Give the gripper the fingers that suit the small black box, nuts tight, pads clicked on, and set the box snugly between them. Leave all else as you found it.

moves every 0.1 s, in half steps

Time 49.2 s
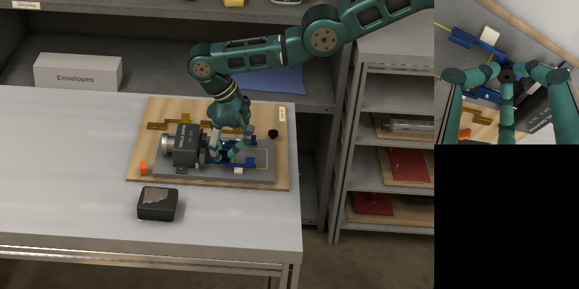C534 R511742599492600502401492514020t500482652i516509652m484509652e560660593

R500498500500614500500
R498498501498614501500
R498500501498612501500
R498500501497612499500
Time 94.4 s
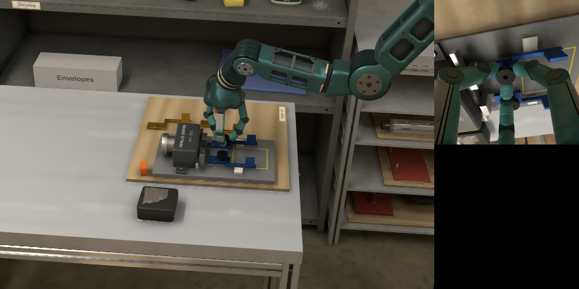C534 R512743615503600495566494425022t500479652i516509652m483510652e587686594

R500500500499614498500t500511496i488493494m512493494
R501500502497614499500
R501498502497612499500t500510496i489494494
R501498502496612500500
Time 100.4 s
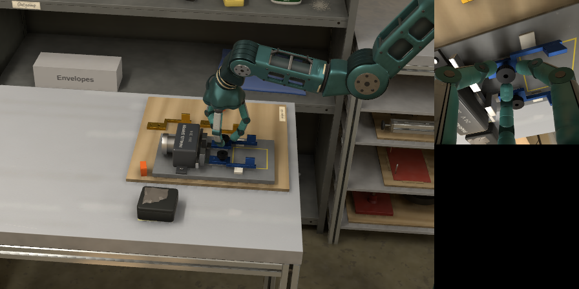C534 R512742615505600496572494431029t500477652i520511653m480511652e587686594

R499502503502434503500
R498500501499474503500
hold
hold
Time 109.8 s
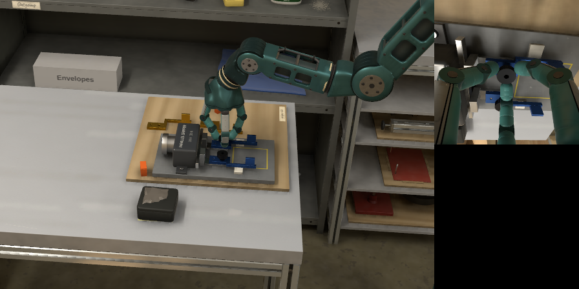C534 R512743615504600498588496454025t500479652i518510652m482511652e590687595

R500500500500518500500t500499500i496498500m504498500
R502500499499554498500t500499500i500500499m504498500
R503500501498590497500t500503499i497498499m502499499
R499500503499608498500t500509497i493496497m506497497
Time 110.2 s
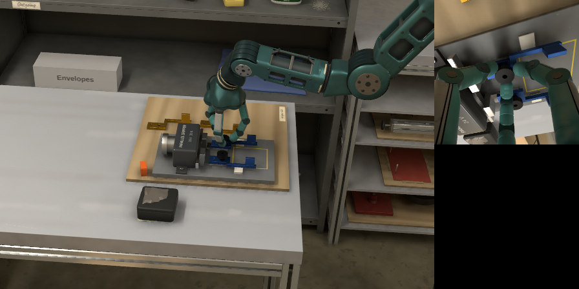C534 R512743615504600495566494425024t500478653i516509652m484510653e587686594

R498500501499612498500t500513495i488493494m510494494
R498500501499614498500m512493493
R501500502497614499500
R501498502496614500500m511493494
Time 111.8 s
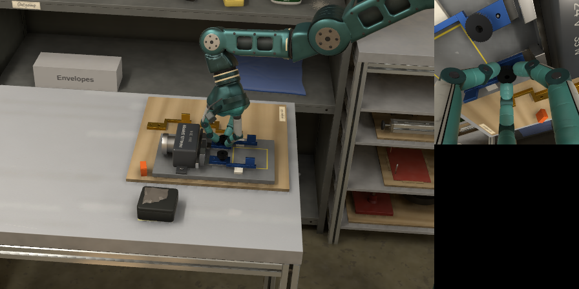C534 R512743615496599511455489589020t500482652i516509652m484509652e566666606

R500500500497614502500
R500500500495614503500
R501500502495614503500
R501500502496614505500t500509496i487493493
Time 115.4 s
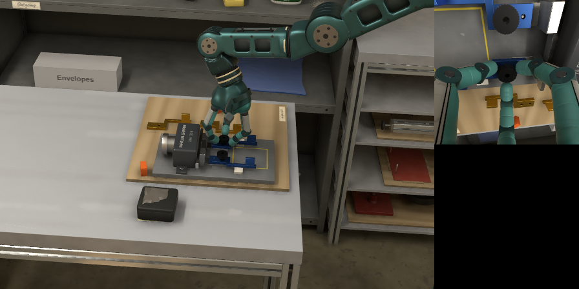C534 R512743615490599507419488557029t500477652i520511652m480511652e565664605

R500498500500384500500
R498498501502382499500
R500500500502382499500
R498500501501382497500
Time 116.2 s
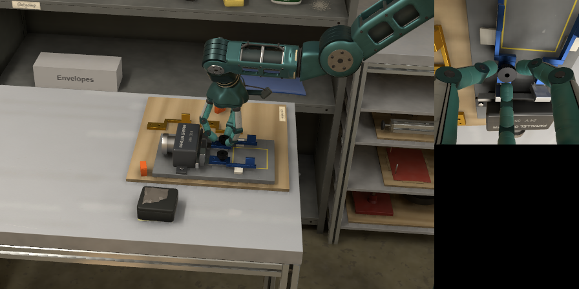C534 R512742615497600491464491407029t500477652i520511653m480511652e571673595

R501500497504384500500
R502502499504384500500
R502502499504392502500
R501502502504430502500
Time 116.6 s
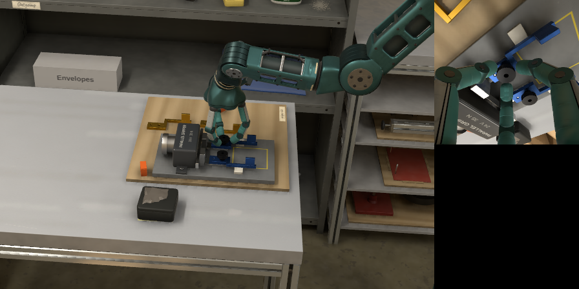C534 R512742615503600494541494409029t500477652i520511653m480511652e582683593

R501500502501474502500
hold
hold
hold
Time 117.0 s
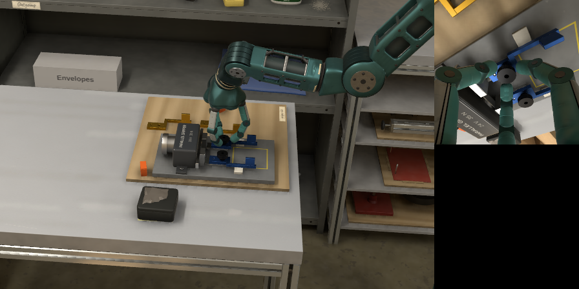C534 R512743615503600495545494411029t500477652i520511653m480511652e584684593

R500500500500500500500
Rt500504501i495497500m504498500
R500500500500502500500
R500500500500508500500t500504500i495497499m504497500
R500500500500512500500t500501499i498499499m501499499
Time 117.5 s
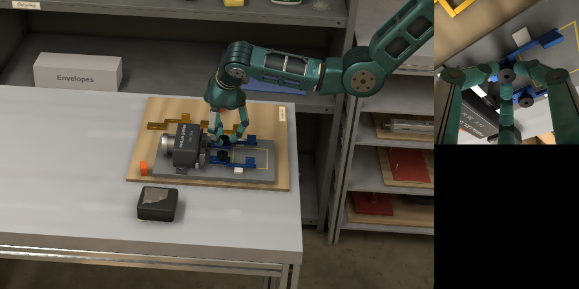C534 R512743615502600495544494411024t500480653i517510653m482510653e583684593

R500500500497536499500t500505498i493496497m506497497
R500502500497574499500t500509496i489494494m511494494
R500500500497604499500t500511496i487492493m513493494
R500500500497614499500
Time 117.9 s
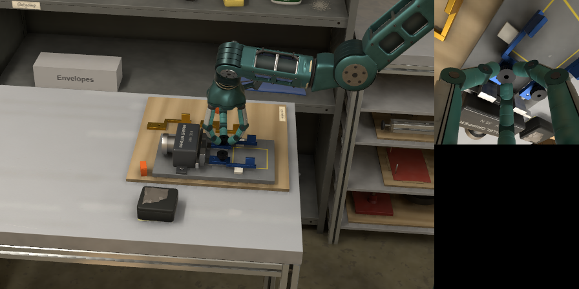C534 R512743615500600493508493401021t500481652i516509652m483510652e577679593

R500500500496616500500
R500498500496616500500
R502498499497616502500
R502500499497616502500
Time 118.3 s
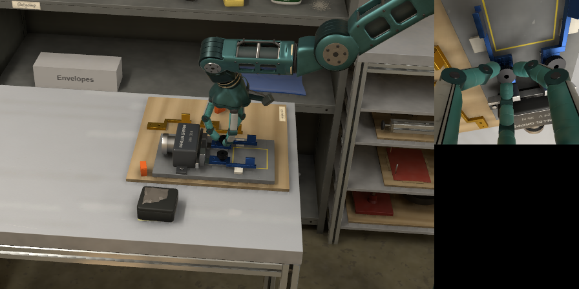C534 R512743615492599493431490428021t500481652i516509652m484509652e567669597

R500498500497616502500
R500498500498616501500
R500498500497616499500
R500498500497616499500
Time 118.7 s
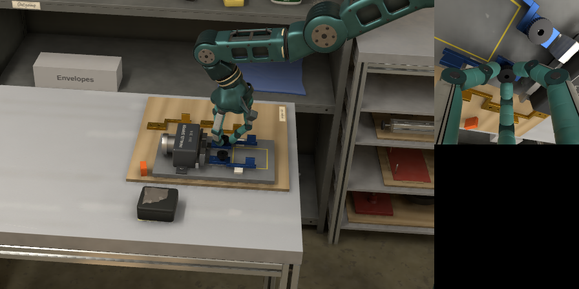C534 R512743615488599501401488503021t500482652i516509652m484509652e562662602

R500500500496616498500
R498500501494616494500
R499498503489616493500
R499498503484618493500
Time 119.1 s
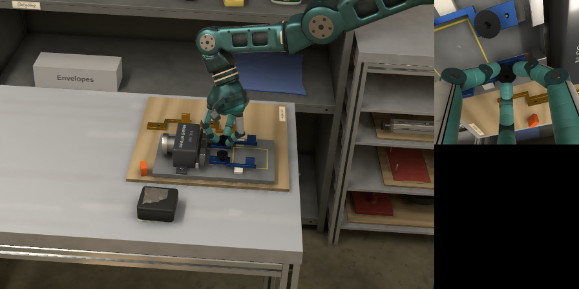C534 R512743615497600506444493583021t500482653i516509653m484509652e563661608

R499500503485592495500
R501498502492546498500
hold
hold
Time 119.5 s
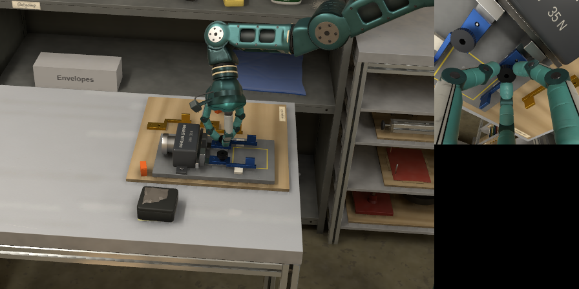C534 R512743615501600500482500598021t500481653i516509653m484509652e567665610

hold
R503500501499508503500t500517490i478487486m521488487
R503500501499518503500t500527484i467481475m532482476
R502498499500538500500t500530481i464479470m535480471
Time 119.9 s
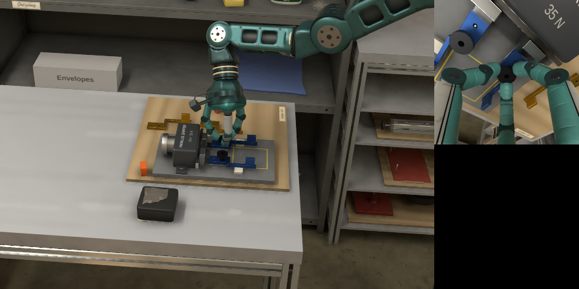C534 R512743615500600500488500599019t500482652i516509652m485509652e569668610

R500498500500554500500
R502498499498548501500
R503498501499534503500
R502498499501524502500
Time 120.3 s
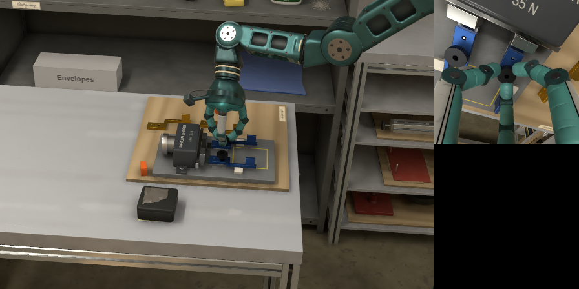C534 R512743615500600500519500598019t500482652i515509652m485509652e576674608

R502498499501524502500
R502498499500524500500
R502498499500492500500
hold
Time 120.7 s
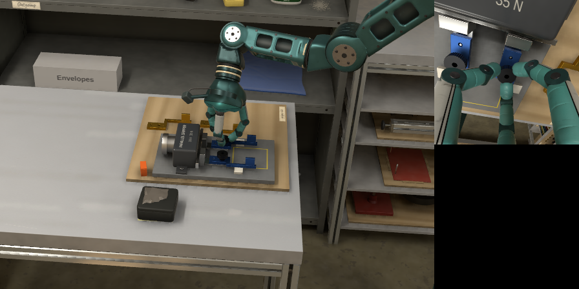C534 R512743615501600500527500596019t500483652i515509652m485509651e577676608

hold
hold
hold
R501496502498508501500
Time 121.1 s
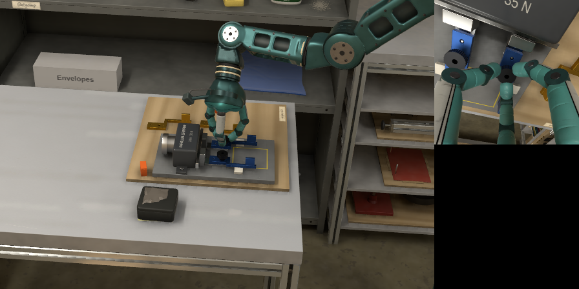C534 R512743615501600500524500597018t500483652i515509652m485509651e577675608

R501496502499518503500
R501496502499534503500
R501496502501548502500
R502498499500494500500
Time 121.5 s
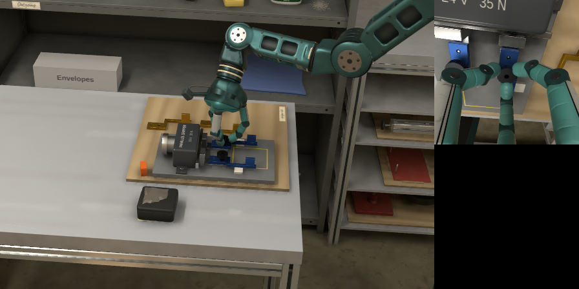C534 R512743615500600500546500589019t500482652i515509652m485509651e581679606

hold
hold
hold
hold
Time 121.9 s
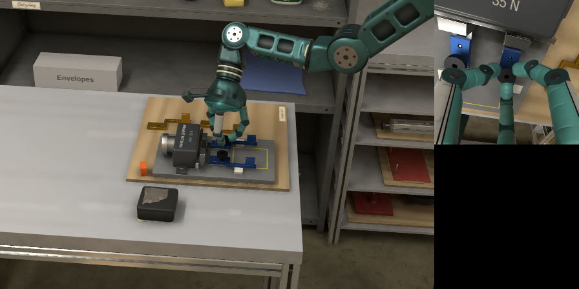C534 R512743615500600500534500594018t500483652i515509652m485509651e579677607

R503496501500508500500
R501496502500518500500
R501496502500534500500
R501496502500548500500
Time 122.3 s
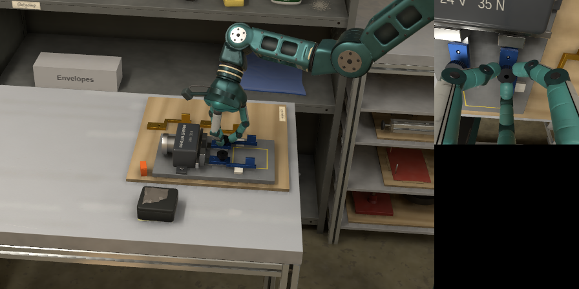C534 R512743615500600500550500587019t500482652i515509652m485509651e581679606

R503498501500500500500
hold
hold
hold
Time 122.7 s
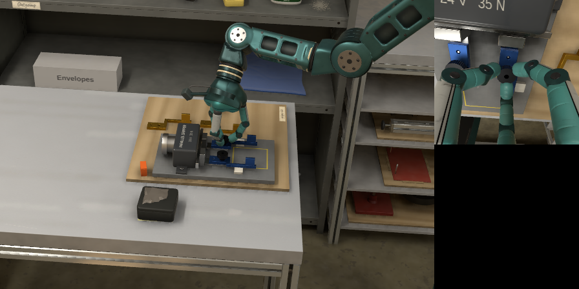C534 R512743615500600500546500589019t500482652i515509652m485509651e581679606

hold
Rt500528482i466480472m533482474
Rt500514493i482489490m518490490
Rt500499500i499500500m501500500
Ri501500500m499500500
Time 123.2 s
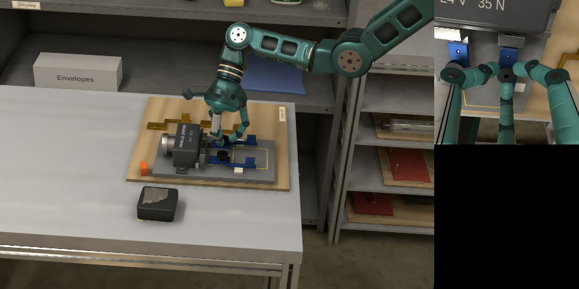C534 R512743615500600500546500589022t500480652i516510653m484509652e581679606

Rt500499500i501501500m499501500
Rt500499499i501501499m499501499
Rt500498499i502501499m498501499
hold
hold
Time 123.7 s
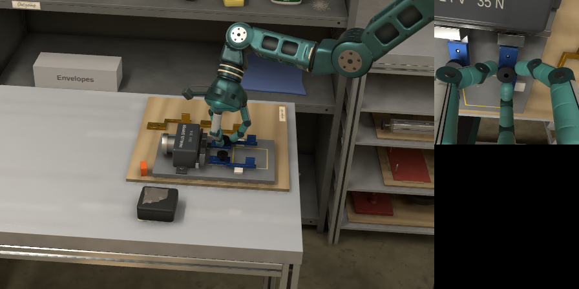C534 R512743615500600500546500589026t500478652i519511652m482510651e581679606

Ri501501500m499501500
Rt500499501m498501501
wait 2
R500500500500498500500
R500500500500490500500
R501500502500478500500
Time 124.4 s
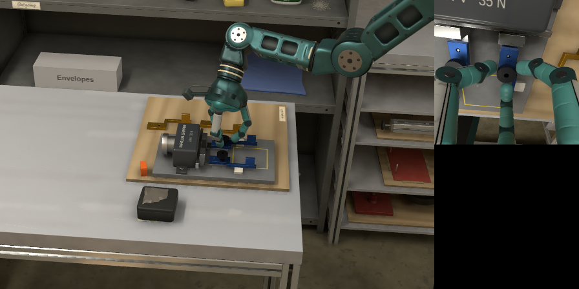C534 R512743615500600500543500590030t500476653i520512652m480512652e581679607

R499500503500456500500
R498500501500436500500
R500500500500426500500
R500500500500428500500
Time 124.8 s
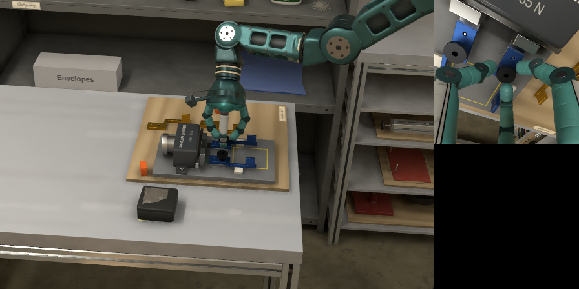C534 R512743616500600500503500600030t500476653i520512652m480512652e573671609

R500498500500454500500
hold
R502498499499498498500
hold
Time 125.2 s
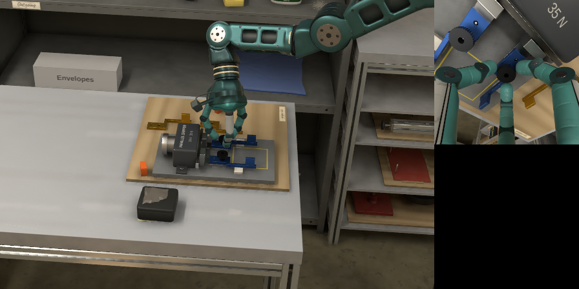C534 R512743616500600500483500599030t500476653i520512652m480512652e568666610

hold
hold
hold
R500502500
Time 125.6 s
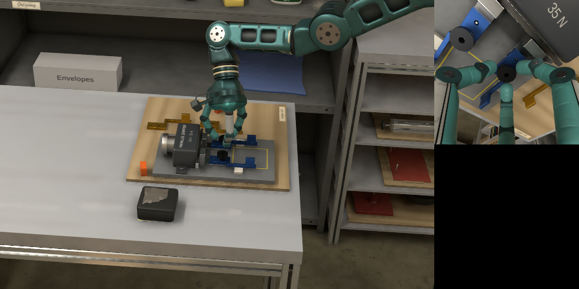C534 R512743616500600500483500599030t500476653i520512652m480512652e568666611

R498502501
hold
hold
hold
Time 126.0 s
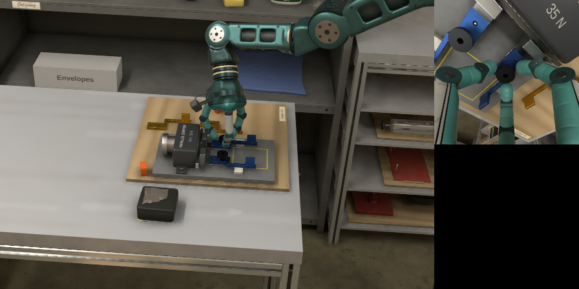C534 R512743616500600500483500599030t500476653i520512652m480512652e567665611

R502500499500502500500t500505500i497498501m503498501
R502500499500504500500
R500500500500508500500t500505500i496498500m504498500
R498500501500514500500t500500499i495497500m505497500
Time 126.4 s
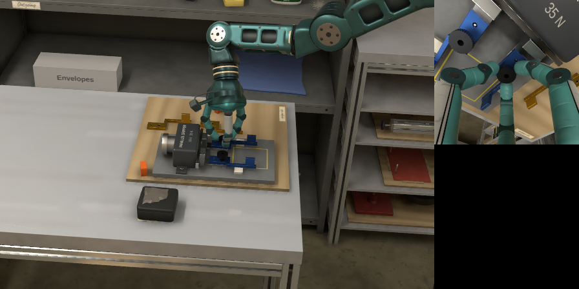C534 R512743616500600500487500599024t500480653i518510653m483510653e568666610

R501500502501528502500t500499499i499499499m505497499
R501500502501540502500t500503499i498499499m502499499
R500500500500544500500t500516494i484491491m515491491
R499500498500546500500t500526487i472483481m526485481
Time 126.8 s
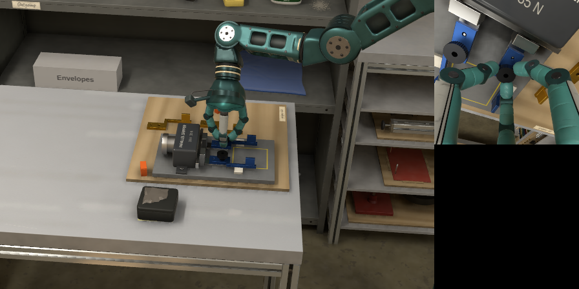C534 R512743616500600500511500599021t500480653i516509653m485509652e574673609

R500500500500546500500
R498500501500546500500m526485482
R499500503500546500500t500526486i470482478m528483479
R501500502501548502500t500528483i468481474m532481475
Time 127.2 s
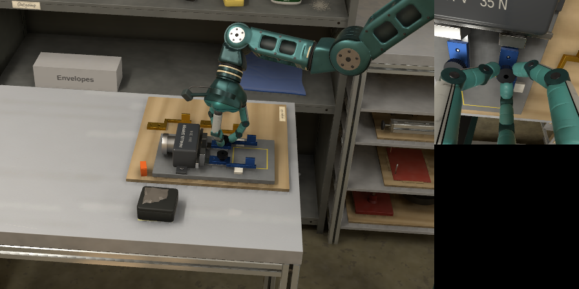C534 R512743616500600500547500588019t500482652i515509652m485508652e580678607

R501500502501548502500t500531481i465479471m535480471
R500500500500546500500
R498500501500536500500i465479471
R498498501501524502500i465479471
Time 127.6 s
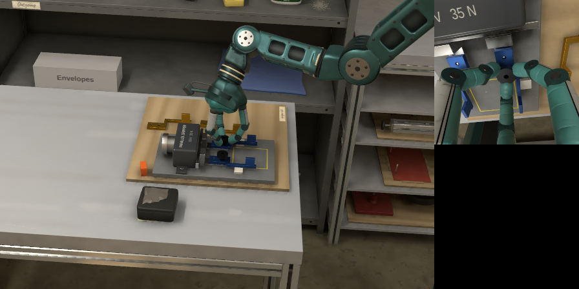C534 R512743615500600500569500572019t500482652i515509652m485508652e585683604

R500500500500492500500
hold
hold
hold
hold
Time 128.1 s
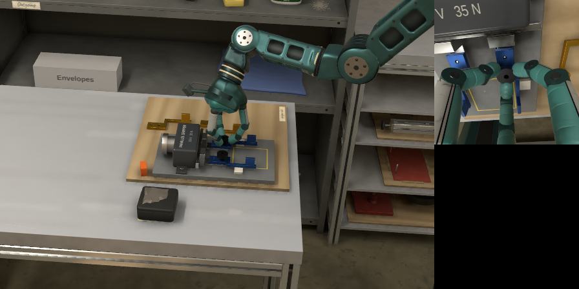C534 R512743615500600500564500577018t500482652i515509652m485508652e584682605

R501498502500510500500
R499498503500520500500
R499498503501526502500
R499498503501528502500
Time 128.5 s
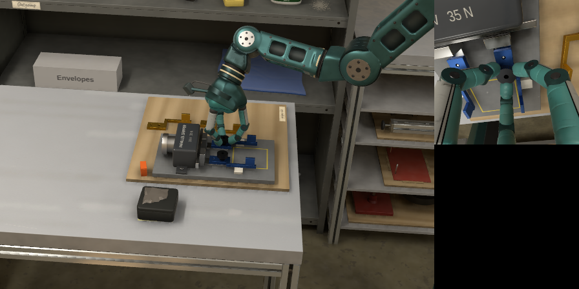C534 R512743615500600499570500571019t500482652i515509652m485508652e586684604

R499498503500530500500
R497498502500530500500m533480472
R495498503503522501500i465479471m531481474
Rt500532480i465478470m531481474
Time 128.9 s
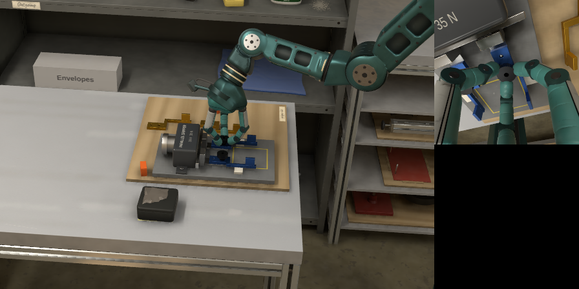C534 R513743615500600500583500556018t500481652i516509652m488507651e589685602

Ri464477470m531481474
R494500506500502500500i464477470m531481474
Ri464477469m531481474
Ri464477469m531481474
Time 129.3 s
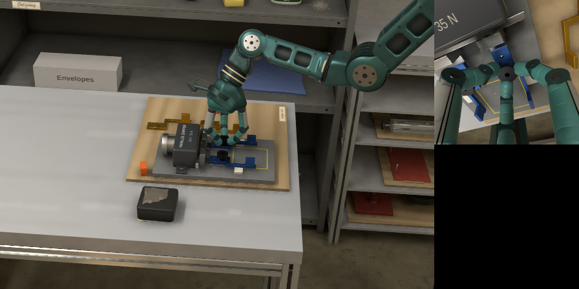C534 R512743615501600500583500556018t500482652i517510652m488507651e588685602

R498502501500500500500i464477469m531481474
Ri464476469m531481474
Ri464476469m530482474
Ri464476469m530482475
R498500501500500500500i464476469m530482475
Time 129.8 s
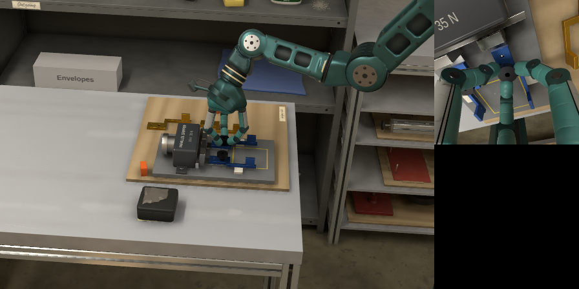C534 R513743615500600500583500556018t500482652i517510652m488507651e589685602

Ri464476469m530482475
Rt501530481i464476469
Rt501530481i464475468
Rt501529483i465477471m529483477
Rt500515493i481487489m515491491
Rt500499500i499500500m501500500
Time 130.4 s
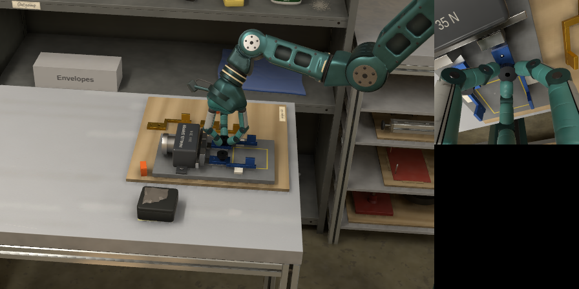C534 R513743615500600500583500556019t500482652i518510653m488507651e589685602

Ri501500500m499500500
Rt500498500i501500500m499501500
Rt500499499i501500499m499501499
R500502500t500498499i502501499m498501499
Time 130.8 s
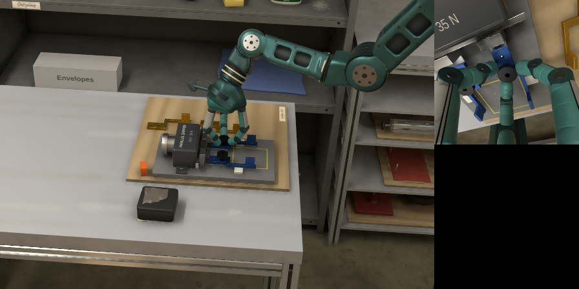C534 R512743615500600500583500556024t500479652i519511653m485509652e588685602

Rt500498499
Rt500498500
Rt500500501
Rt500500501m497502501
hold
Rt500499500m497502501
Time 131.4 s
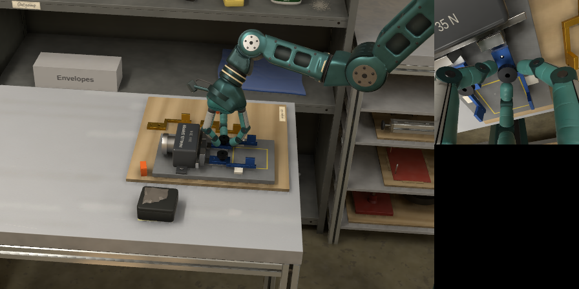C534 R512743615500600500583500556029t500477652i521512652m481511652e589685602

Rm498501501
hold
hold
R503498501501504502500
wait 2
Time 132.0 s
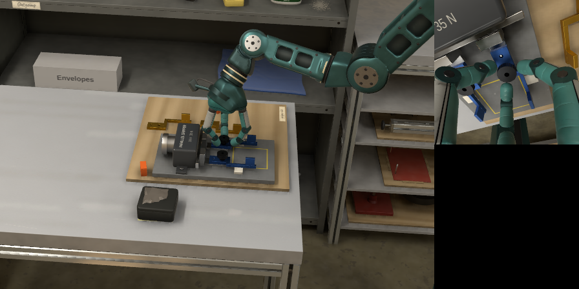C534 R513743615500600500584500555031t500476652i521512652m480511652e589686601

hold
R497482502500498500500
R497464502500490500500
R496462490500464500500m499500500
